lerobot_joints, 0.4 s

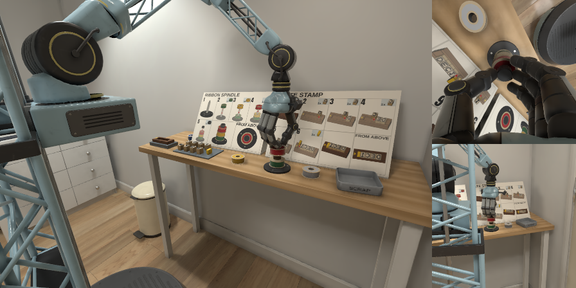R joints -12 51 -46 111 53 44 138, 623 -234 112, -2 1 -100, -91 41 3, 27, tips 0 -25 176, 30 19 177, 0 25 179, -30 18 177. Torso joints 575. Base. Camera -13 -654 347, 60 74 -31, 76 -65 -6
{"j1.pos": -12.0, "j2.pos": 50.7, "j3.pos": -45.9, "j4.pos": 110.8, "j5.pos": 53.1, "j6.pos": 44.5, "j7.pos": 138.4, "grip.pos": 18, "thumb_x.pos": 0.0, "thumb_y.pos": -24.6, "thumb_z.pos": 175.7, "index_x.pos": 30.3, "index_y.pos": 19.0, "index_z.pos": 177.1, "middle_x.pos": 0.0, "middle_y.pos": 25.4, "middle_z.pos": 178.6, "ring_x.pos": -30.3, "ring_y.pos": 18.2, "ring_z.pos": 177.0, "t1.pos": 575.1, "forward.pos": 0.0, "left.pos": 0.0, "turn_left.pos": 0.0}

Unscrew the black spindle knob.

{"j1.pos": -6.5, "j2.pos": 46.4, "j3.pos": -37.0, "j4.pos": 111.1, "j5.pos": 42.7, "j6.pos": 38.4, "j7.pos": 101.5, "grip.pos": 8, "thumb_x.pos": 0.0, "thumb_y.pos": -14.4, "thumb_z.pos": 172.9, "index_x.pos": 30.3, "index_y.pos": 16.5, "index_z.pos": 176.1, "middle_x.pos": 0.0, "middle_y.pos": 16.7, "middle_z.pos": 176.2, "ring_x.pos": -30.3, "ring_y.pos": 16.7, "ring_z.pos": 176.6, "t1.pos": 575.1, "forward.pos": -0.1, "left.pos": 0.0, "turn_left.pos": 0.0}
